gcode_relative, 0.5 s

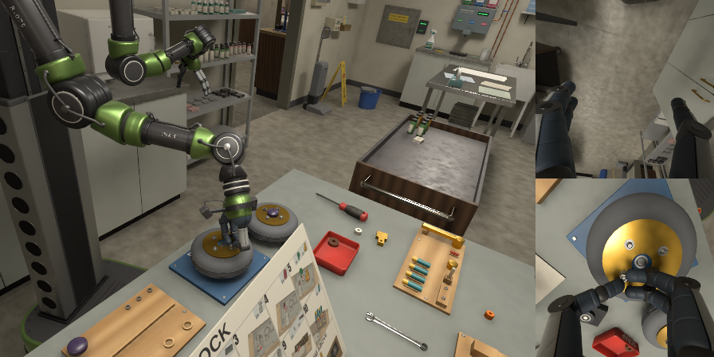R 619 -219 78, 0 0 -100, -65 76 0, 0, tips 0 -9 129, 12 10 131, -12 7 130. L 166 550 193, 4 13 -99, -98 17 -1, 126, tips 0 75 145, 12 -74 147, -12 -74 147. Base. Camera 781 -837 648, -14 85 -50, 97 23 12

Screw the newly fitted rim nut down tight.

T1 G91 G1 X2.4 Y-5.3 Z-0.3 A1.2 B-0.5 C-54.6 S0.5
T1 M100 (thumb) 0.0 0.9 -0.6
T1 M100 (index) 0.0 -2.3 -1.3
T1 M100 (middle) 0.0 -1.3 -0.8
T2 G91 G1 X0.0 Y0.2 Z-0.1
